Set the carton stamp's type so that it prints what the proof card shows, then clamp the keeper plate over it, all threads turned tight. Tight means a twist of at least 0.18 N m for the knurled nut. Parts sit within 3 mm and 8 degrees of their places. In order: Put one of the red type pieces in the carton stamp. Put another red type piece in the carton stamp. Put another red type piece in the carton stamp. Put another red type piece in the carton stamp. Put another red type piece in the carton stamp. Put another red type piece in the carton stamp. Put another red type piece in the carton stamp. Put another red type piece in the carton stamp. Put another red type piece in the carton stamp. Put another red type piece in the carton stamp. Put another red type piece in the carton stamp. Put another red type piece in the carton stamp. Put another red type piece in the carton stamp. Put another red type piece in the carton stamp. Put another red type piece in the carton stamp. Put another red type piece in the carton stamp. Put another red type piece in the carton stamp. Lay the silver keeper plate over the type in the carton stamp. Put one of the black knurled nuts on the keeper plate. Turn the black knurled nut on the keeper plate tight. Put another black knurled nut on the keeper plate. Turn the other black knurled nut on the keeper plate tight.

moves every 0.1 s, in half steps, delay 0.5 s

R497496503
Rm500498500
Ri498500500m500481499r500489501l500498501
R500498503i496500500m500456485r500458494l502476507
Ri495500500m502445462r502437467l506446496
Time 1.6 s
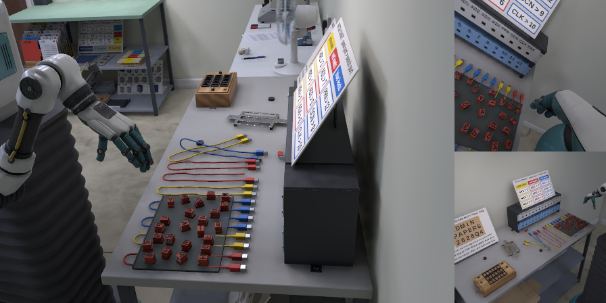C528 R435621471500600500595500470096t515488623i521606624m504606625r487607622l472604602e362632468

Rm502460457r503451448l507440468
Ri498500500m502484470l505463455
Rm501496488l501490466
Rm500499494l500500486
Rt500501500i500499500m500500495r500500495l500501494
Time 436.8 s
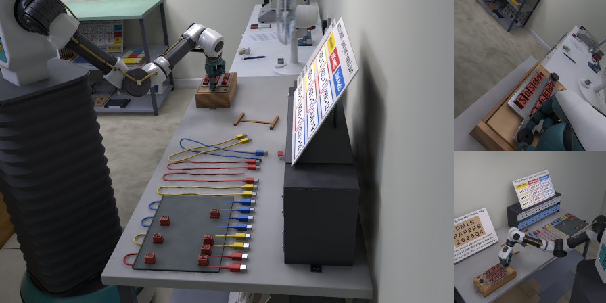C528 R476660682500600499519501598009t515531624i515565625m507544569r491540561l479540555e409633618

R498496499497610500500
R497496500497612500500t500512497m500501498r500501499l500501499
R497496500497612500500
R497496500498610499500
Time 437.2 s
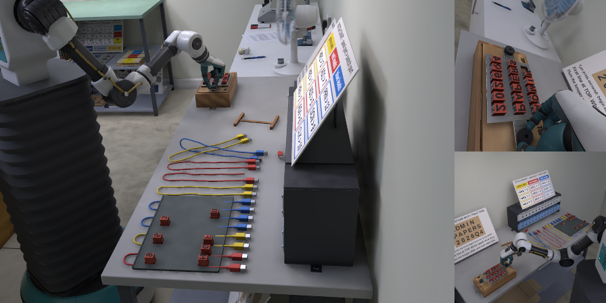C528 R476660682499600501582500557009t516531624i515565625m507544566r490540558l479540552e395640626

R497496500498612499500t499513496r500502499
R496496499498610499500
R497496497497606500500
R497496497497590500500
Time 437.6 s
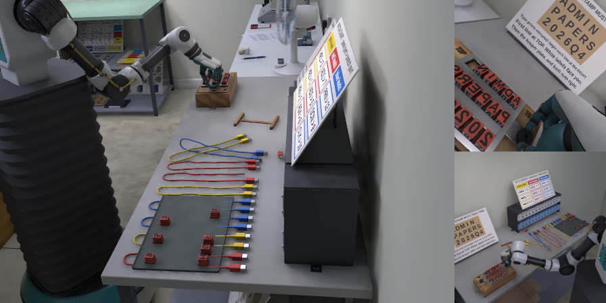C528 R476660682499600501600501492009t517530624i515565625m507544564r490541557l478541551e390638638

R497496497500566500500
R495494496500538500500
hold
hold
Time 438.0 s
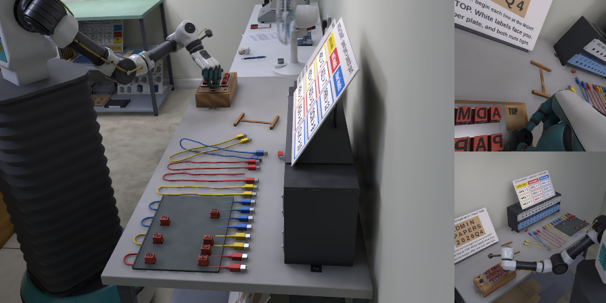C528 R476660682500600500559500419010t516530624i515564625m507545563r490543556l478541551e398623654

hold
R496494499t500508498i501494498
R497492500500494500500t499500500i500501500
R497490500500476500500t500498500i500502500
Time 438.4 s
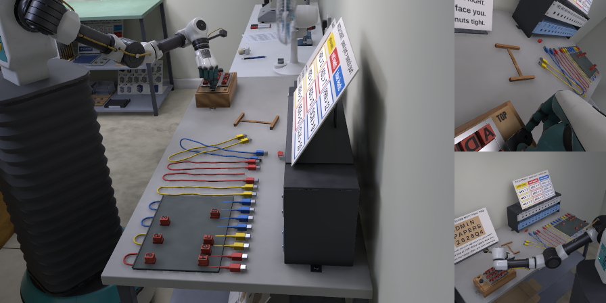C528 R476659682500600500531500405010t515529624i515563625m507545563r490543556l478541551e403615658

R497492500501454498500t500496500i500504500
R497498500501424498500t500495500i500504500
R497498500500402500500i500504500m500499504r500499504l500500502
R496498499500392500500m500500506l500499503
R497496500501390498500m500500506r500498507l501498506
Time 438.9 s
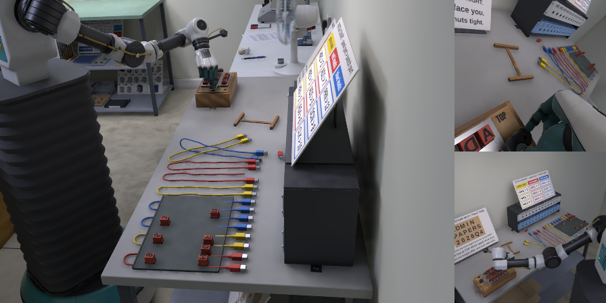C528 R476659682499600500533500406011t515528625i515564625m507545563r490543556l478541551e402616658

R498496499501390498500m499500506l500499504
R498496499500390497500i500501500m499499505r500501503l500500503
R497496500498388499500r500500502l500500502
R497496500500390500500m500500502r500500502
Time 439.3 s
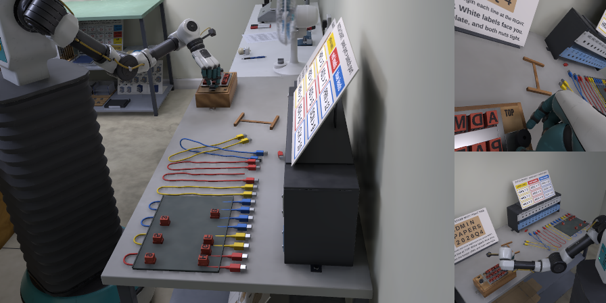C528 R476659682499600500578501438018t515523624i515569625m507544565r490542558l478541552e393630649

R497496500502390501500
R497498500502388501500r500499501l500500501
R497496500502388501500r500499501
R497494500502390501500
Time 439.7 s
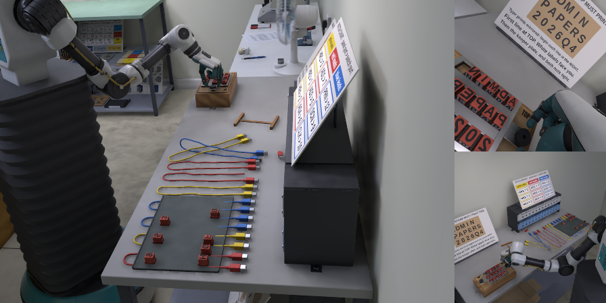C528 R476659682500600500599500511019t515523624i515570625m506543573r490542563l478540557e390639635

R497496500502390501500
R497496500502388501500l501499501
R498496499502388501500
R498494499500392503500
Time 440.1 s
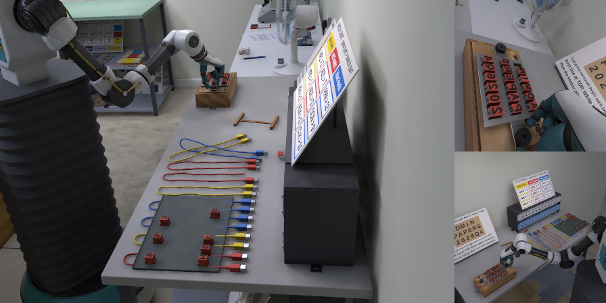C528 R476659682500600499570501571019t515523624i515571625m506543574r490541565l478540558e398639624

R497496500500410503500
R496500502502434501500
R494500500500462500500
hold
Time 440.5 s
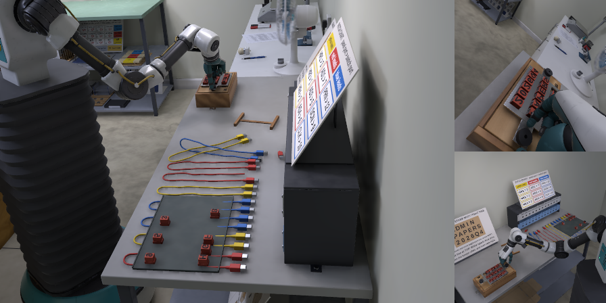C528 R476659682501600499501501600019t515523624i515571625m506543574r490540566l478539559e412630619

hold
hold
hold
Rt500505500i500497500
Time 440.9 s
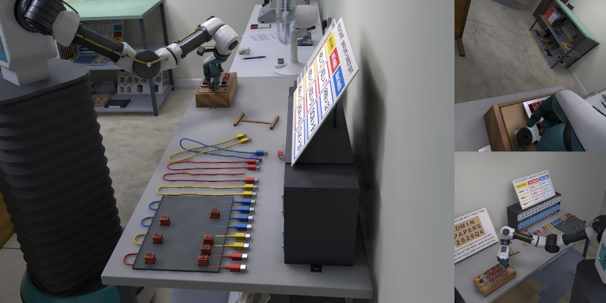C528 R476660682500600500439500579019t515523624i515571625m506543574r490540566l479539560e422615632

hold
Rt500505500i500497500
R497496500500502500500t500505500i500497500
Rt500504500i500497500
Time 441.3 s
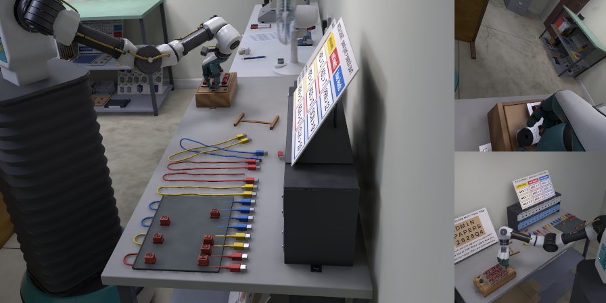C528 R476659682500600500437500577019t515523624i515571625m506543574r490540566l479539560e423614632

R497498500500506500500t499499500i499497500
R496498499500522500500t499501499i499501500
R496498499500546500500t500507498i500496499r500500499l500500499
R498496499500574500500t501513497i501491498m500500497r500500497l500500498
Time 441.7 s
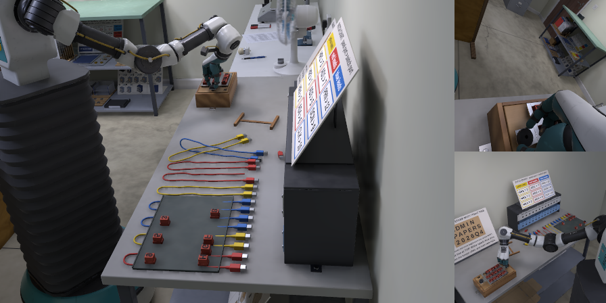C528 R476659682500600500437500578012t515529625i516568625m506543574r490540566l479539560e423614632

R498496499500596500500t502515496i502487497l501500497
R496496499501606498500m500500497r500500497
R496496502501610498500t502513496i502487496m500500497r500500497l501501497
R496496502500612500500m500500497r500500497
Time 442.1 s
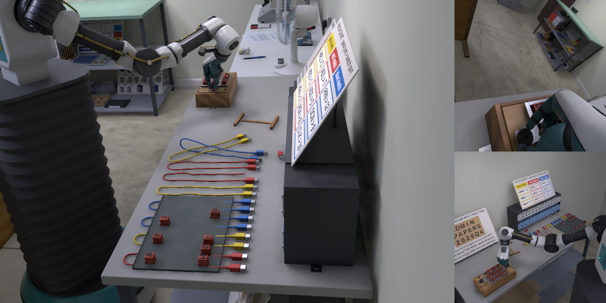C528 R476660682500600499450501587010t514529624i515566625m506543574r490540566l479539560e420619628

R497496503500612500500m500500497r500500497l500500498
R499496502500610500500m500500497r500500497l500500498
R497496500498610499500
R497496500498612499500t503514496m500500497r499501498l500501498
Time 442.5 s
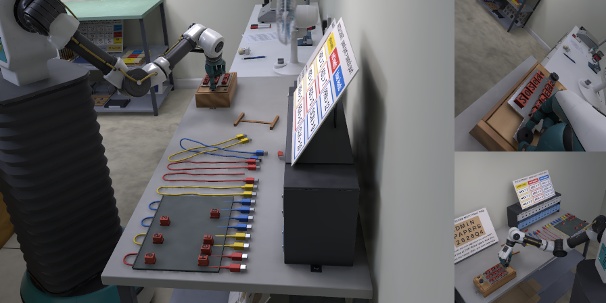C528 R476660682500600499518501598008t514532624i516566625m506543570r490540562l479539556e409633618

R499496502498612499500
R499496502498610499500
R499496502497610500500m500501498r500501499l500501499
R500496500497612500500
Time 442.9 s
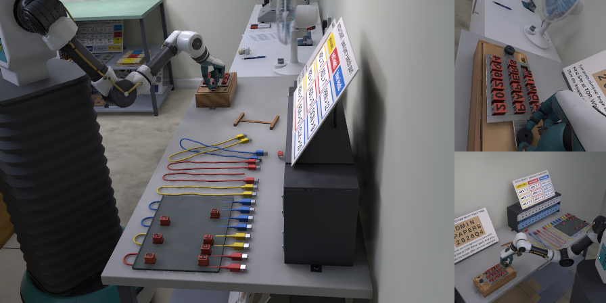C528 R476660682499600500582501557008t514531624i516565625m506543566r491540559l479540553e395640626

R498496499497612500500
R498496499497612500500m500501500r500501499l500501499
R498496499497608500500
R498494499497590500500
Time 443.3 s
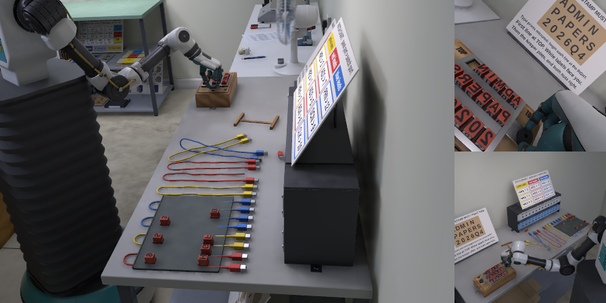C528 R476660682499600501600501493008t515531624i516565625m506544564r490540558l479540552e389638638

R497494497499568502500
R497494495499538502500
hold
R497494497499504502500
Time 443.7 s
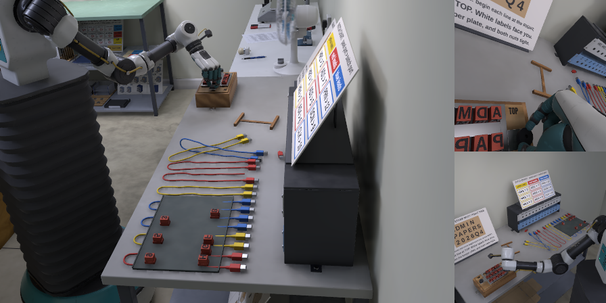C528 R476660682500600501566501425009t514531624i516564625m506545563r490542556l478542551e395628651

hold
hold
Rt504515496i501489497r500501500
R497494497t502508498i500494499
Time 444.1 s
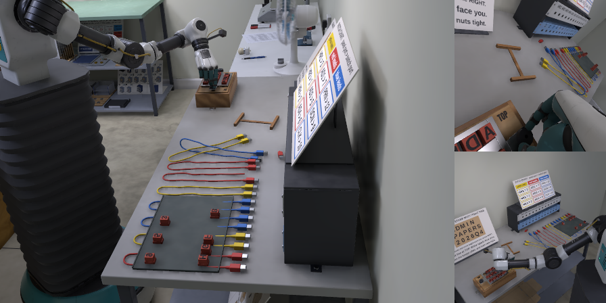C528 R476660682501600501532500405009t514531624i516564625m506545563r490542556l478542551e403616658

R497492497t499500500i501500500r500499500
R498490496499488502500t500498500i501502500r500499500
R497490497499472502500t500496500i500504500
R496496499500448500500
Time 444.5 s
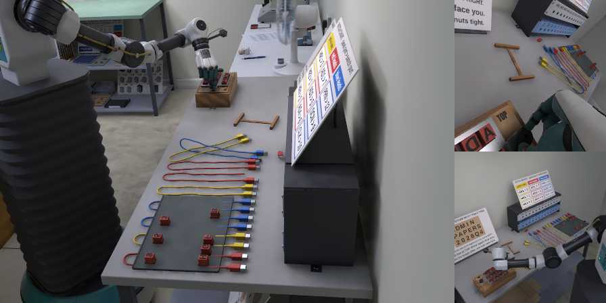C528 R476660682500600501531500405009t514531624i516564625m506545563r490542556l478542551e403615658

R496498502500426500500i500501500
R497498500500412500500t501497500i499500500m500499505r500499504l500499501
R497496500500408500500i500501500m500499506l501498505
R496498499500406500500i499502500m500500506r500499507l500498504
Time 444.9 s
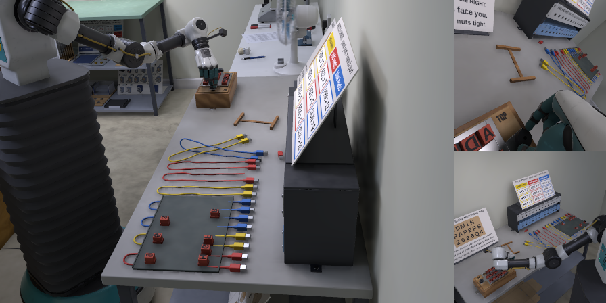C528 R476659682500600500539500408013t514528625i516567625m506545563r490542556l478542551e402617657

R496496499500408497500m500501504l501498506
R497496500500408497500m500500502r500500504
R497496500500406500500m500500502l501500504
R497498500500416500500m500500502r500500502l500500502
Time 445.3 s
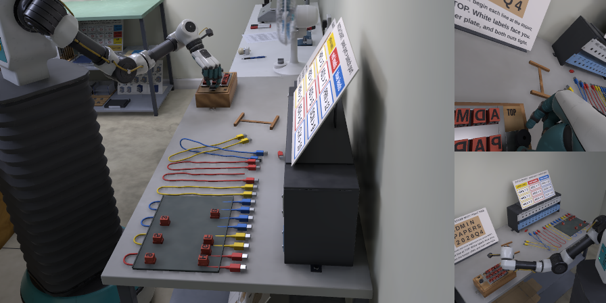C528 R476659682499600500578501437016t514525624i516568625m506544566r490541558l478541551e395627652

R497502500500434500500m500500502
R497504500500458500500m500500502
R497500500
hold
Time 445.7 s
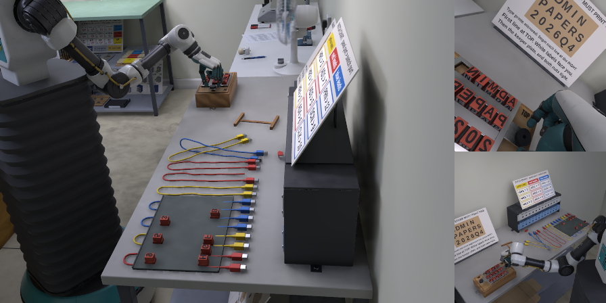C528 R476659682500600500600500506019t515524624i515571625m506544571r490540565l479539558e390638638

Rm500499501
R497496500500500500500
hold
Rt500505500i500496500
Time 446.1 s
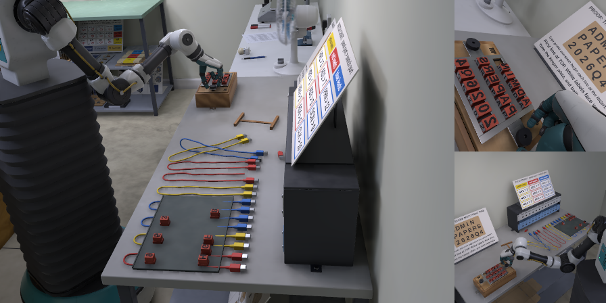C528 R476660682500600499593500538019t515524624i515571625m506544573r490540566l479539560e392640631

hold
Rt500505500i500496500
R497498503t500505500i500496500
Rt500504500i500496500
R497496500500502500500t500499500i500495500
R497496500500504500500t501504499i500497499
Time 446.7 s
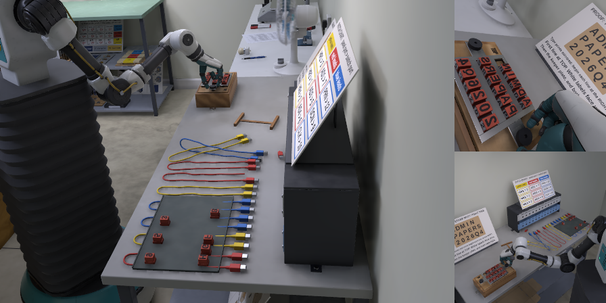C528 R476660682500600499593501538013t515527624i515568625m506543574r490540566l479539560e392640631

R497498500501520498500t501510497i501492497m500500498r500500498l500501498
R497498500501538498500t502516496i502487496m500500497r500500497l501500497
R497496500500562500500t502515495m500500497l501500497
R497496500500580500500m500500497r500500497l501501497
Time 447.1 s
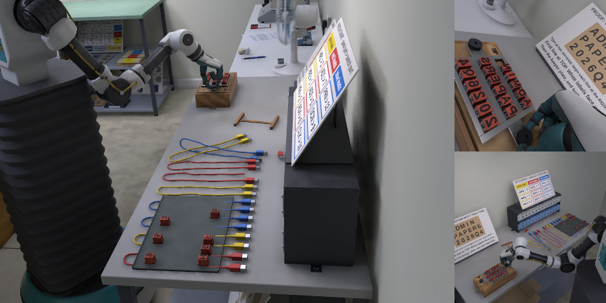C528 R476660682500600499593501538010t514529625i515566626m506543574r490540566l479539560e392640632

R497496500500592500500i502487496m500500497r500500497l501500498
R497496500500594500500t503514496m500500497l500500498
R497496500498594499500m500500497r500500497l500500498
R497496500497592500500
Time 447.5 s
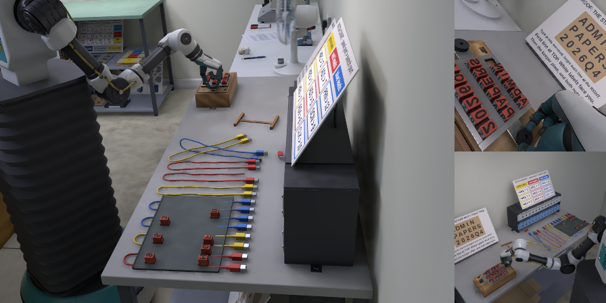C528 R476660682500600500598500520008t514530624i515564625m507543572r491540564l479539557e390639634

R497496500499592502500m500500497r499501497l500501498
R498496499500590500500
R498496499500576500500
R497496497500556500500m500501498r500501499l500501499
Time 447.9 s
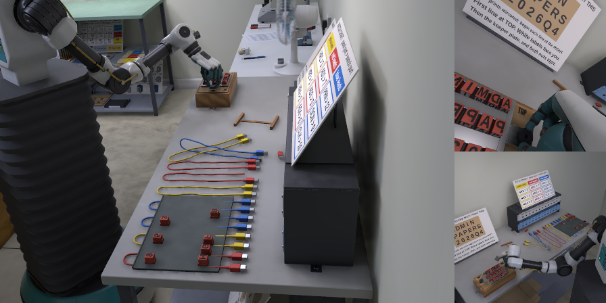C528 R476660682500600501587501451008t514531624i515564625m507544567r491540560l479540554e392632648

R497496497500530500500
hold
R497496500500502500500m500501499r500501499
hold
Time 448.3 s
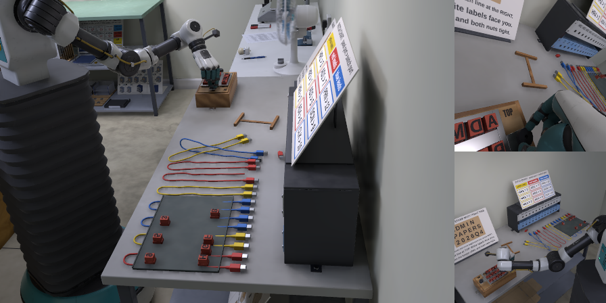C528 R476660682500600500544500410008t514531624i515564625m507544565r490541557l479541552e401619657

hold
hold
R497492500t502507498i501494498
R497490500500496500500t500499500i500499500
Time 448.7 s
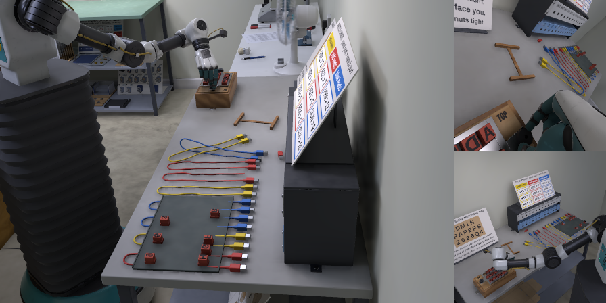C528 R476660682500600500531500405009t514530624i515564625m507545563r490542557l478542551e403615658

R498490499500480500500t500498500i500502500
R496492499500460500500t500496500i500504500
R496496499500434500500t500496500i500505500
R497498500501414498500t501496500i500503500m500499503r500499502l500499501
R497498500500404497500t501497500m500498507r500497503l500499504
R496496499500402497500i500501500m500498507r500499506l500499503
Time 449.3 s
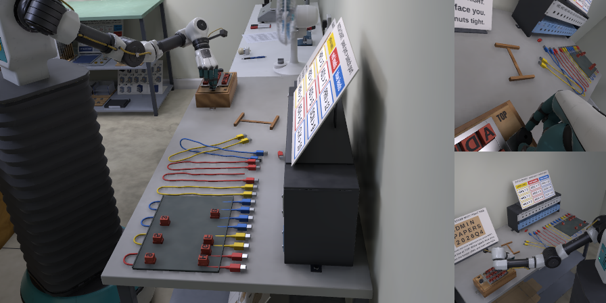C528 R476659682499600500533500406011t514529624i515565625m507545562r490542556l478542551e403616658

R497496500498402499500m500499507r500500504l501499505
R497496500500402500500m499500505r500499503
R498498499500402500500r500500502l501499504
R498498499500400500500r500500502l500500502
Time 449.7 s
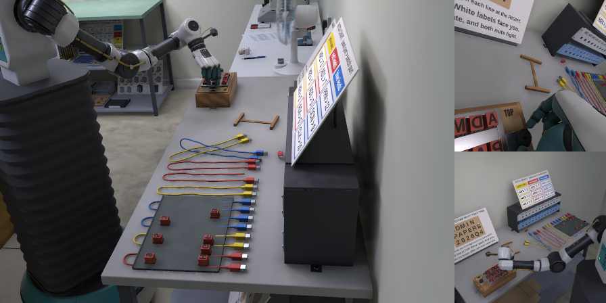C528 R476659682499600501568501427017t514526624i515569625m507545563r490542557l478541552e396626653

R497496500501402498500m500501501r500500502
R497496500501402498500r500500502l500500501
R497496500500400500500
R497496500500400503500
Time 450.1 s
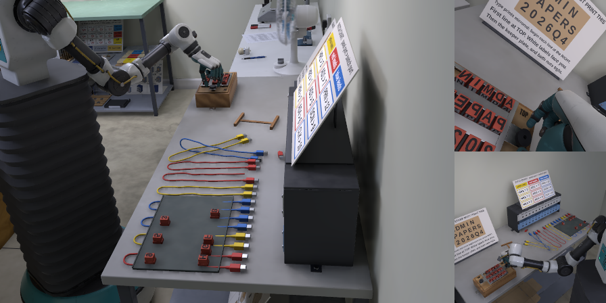C528 R476659682499600500599501486018t515524624i515570625m507543572r490540562l479540557e390636642

R497496500502402501500
R497498500502404501500r500500501
R496500499502420501500
R498500499500442503500
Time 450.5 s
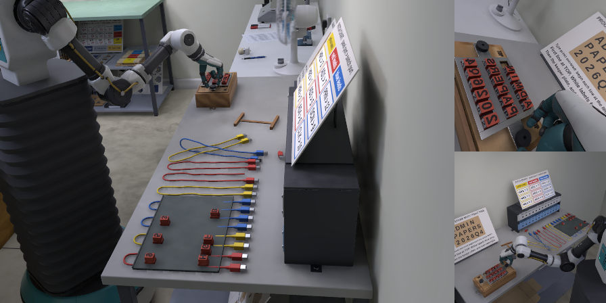C528 R476659682501600499580500560018t515524624i516571625m506544574r490540565l479539559e397639625

R497500500500468503500
R497498500
R496498499
R497496497500500500500
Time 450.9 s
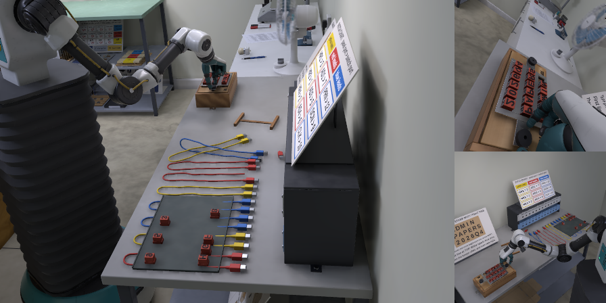C528 R476659682501600499525500597018t515524624i516571625m506544574r490540566l479539560e409633618

hold
Rt500504500i499496500
hold
Ri500496500
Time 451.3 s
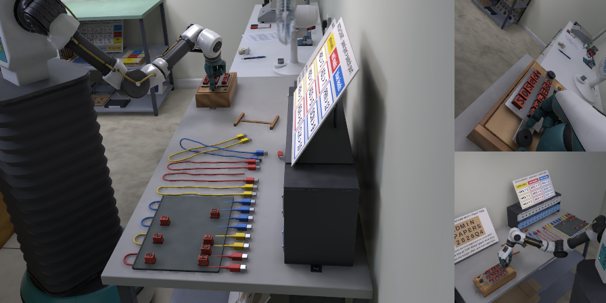C528 R476660682500600500505500600018t515524624i516571625m506544574r490540566l479539560e412631619

R497496500500502500500t500503500i500495500
Rt500503500
Rt500503500i500501500
R498496499500510500500t501505499i501494498r500500499l500500499
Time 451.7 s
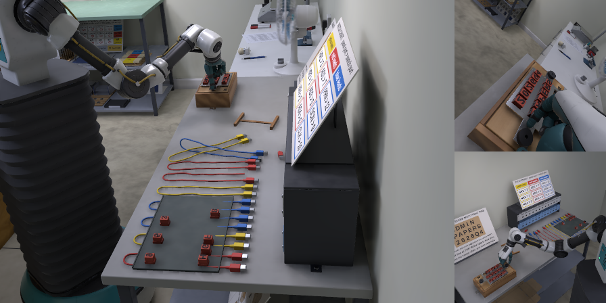C528 R476660682500600500505500600016t515526624i515569625m506544574r490540566l479539560e412631618

R498496499500526500500t501511497i502486496m500500497r500500497l500500497
R497498500500550500500t502516495i503480494l501500497
R496498499498572499500i503482494m500500497r500500497
R496498499498586499500t502517495m500500497r500500497l501501498
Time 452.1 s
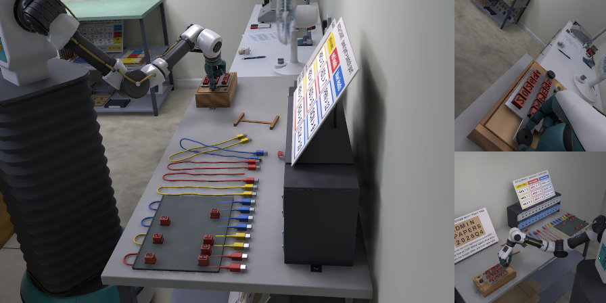C528 R476660682500600500506500600012t515528624i515566626m506544574r490540566l479539560e412631618

R496498499500590500500t504516495m500500497r500500497l500500498
R498498499500580500500t505511497i501488496m500500497r500500497l500500498
R497502497498564499500t503503499i500495499m500500497l500500498
R497504497498554499500
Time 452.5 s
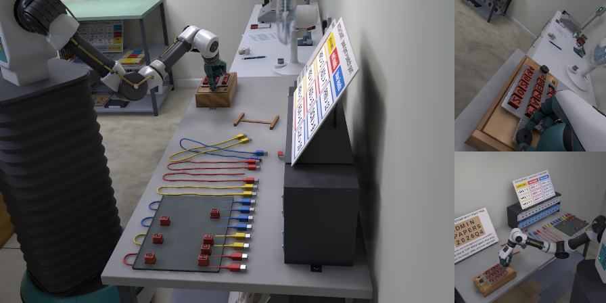C528 R476659682500600500530500595008t514530624i516564625m506544571r490540563l479539557e406635618

R497504497497554500500t502504499i500493498r499501499l500501499
R497504497499556502500t502505499i500492498m500500499
R497504497499558502500t502507498i500491497r500502499l500501499
R495504496497558500500t503508498i501491497
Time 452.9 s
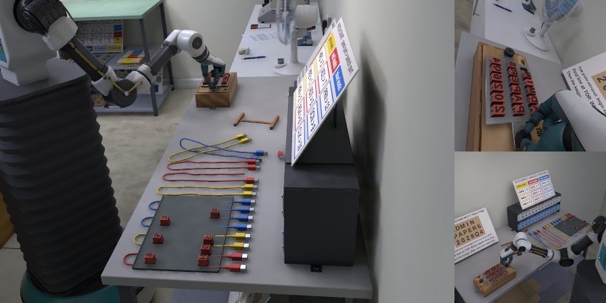C528 R476659682500600501573500568000t514536622i517560624m506544568r491540560l479540555e398639624

R495504496497558500500t503509497i501490496m500500499r500501499
R495504496496558502500t503510497i501488496r499501499l500500499
R495504496497558503500t504511496i501488495m500501498r499501498
R495504496499558502500
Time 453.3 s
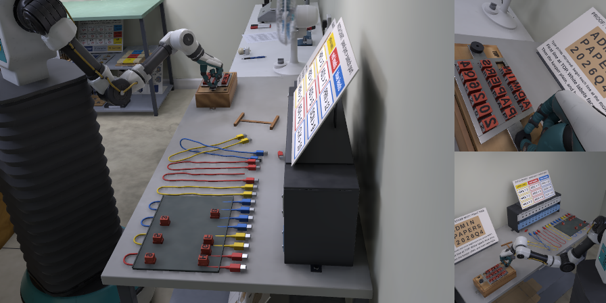C528 R476659682500600501593500536001t513536622i517559624m506544566r490540559l479541553e392640631

R494504498499558502500
R493504499499558502500
R494504500499558502500
R496504502499546502500
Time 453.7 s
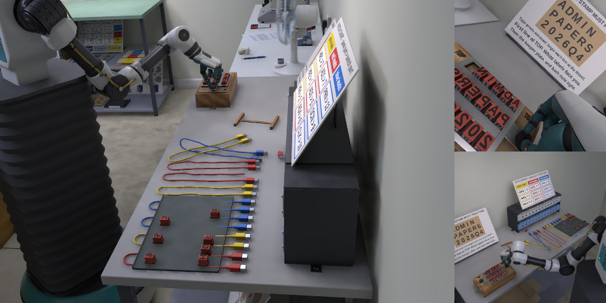C528 R476659682500600501600500492001t512536622i516559624m506544565r490542558l478541552e390636641

hold
R495504503500508503500
R493504502500502503500
hold
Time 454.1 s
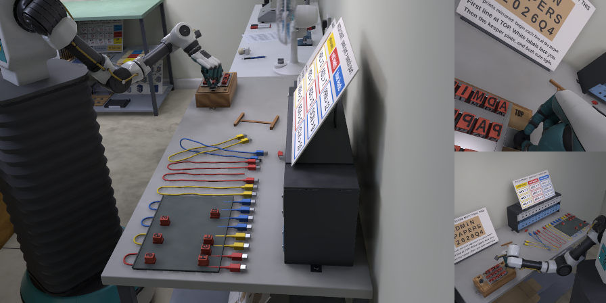C528 R476659681501600501588500453001t510535622i516557623m506545563r490542557l478541552e392631648

Rr500501499l500501499
R495500503t508506499i501495499m500500502r500500501l500500501
R495498503t507496501i499505501m500498507r501497504l500499503
Rt507489502i498513502m500499507r501497507l501499505
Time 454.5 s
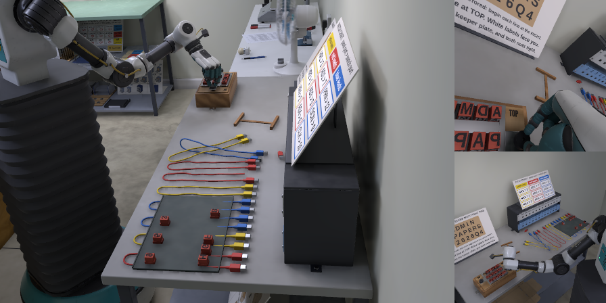C528 R476659682501600500580500440001t508535622i516557623m506545563r490542557l478541552e393630650

R496498502500496503500t505487502i498514502m500500504r500499507l501499504
R497498500500480500500t503488502i499511502m500500502r500500505
R498496499500462500500t501495501i500503501m500500502l500500502
R497496497500438500500t500499500r500500502l500500502
R497494497500420500500t499502500m500500502
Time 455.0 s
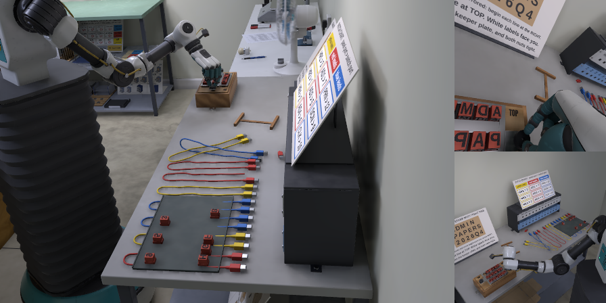C528 R476659682500600500580500440005t514532623i516562624m506543569r490540560l478540554e393629650

R496496499500410500500i500499499m500500502
R497496500501410498500l500499501
R499496502501410498500m500500501
R499498502501412498500
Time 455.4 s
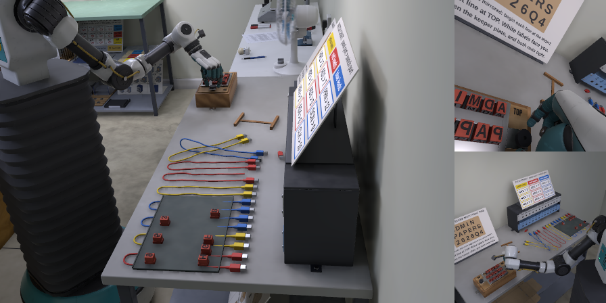C528 R476659682499600500592501462021t516522625i515571626m506544572r490540566l478540558e391633646

R497500500500426500500
R496504499500446500500
R497502500500470500500
hold
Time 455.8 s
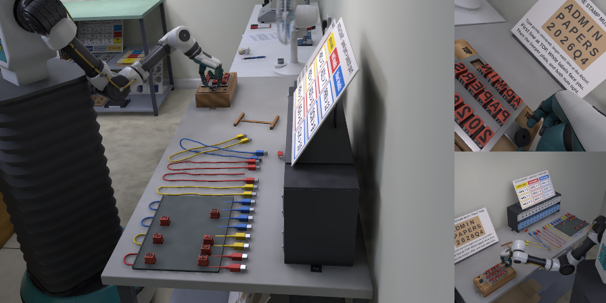C528 R476659682500600500599500516019t515523625i515570625m507544573r490540566l478539559e390638637

hold
hold
R497496500t500505500i500496500
R496496502
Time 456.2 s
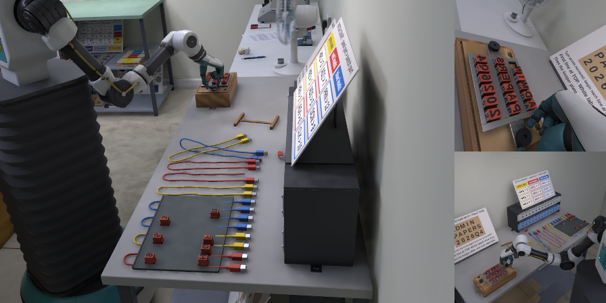C528 R476660682500600499580500560019t515523625i515571625m507543574r490540566l478539559e395640626

Rt500505500i500496500
R497496500500502500500t500505500i500496500
Rt500500499i500496500
R497496500500506500500t500504499i500497499
R497496500500524500500t501511497i501491497m500500498r500500498l501500499
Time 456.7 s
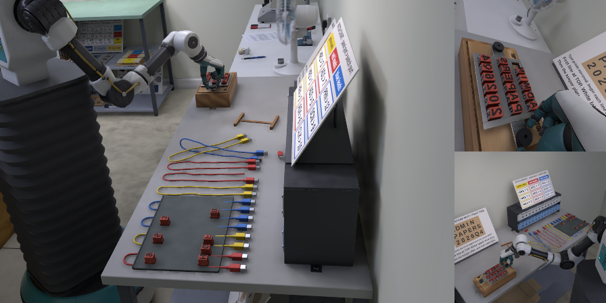C528 R476660682500600499580500560015t515526625i515569625m507543574r490540566l478539559e395640626

R497496500500544500500t501518495i502485495m500500497r500500497l501501497
R496496502501554498500t502519494i502483495m500500497r500500497
R496496502501556498500t503516495i502486496m500500497r500500497l501500497
R497498500500558500500t505517495i503485496m500500497r500500497l500500498
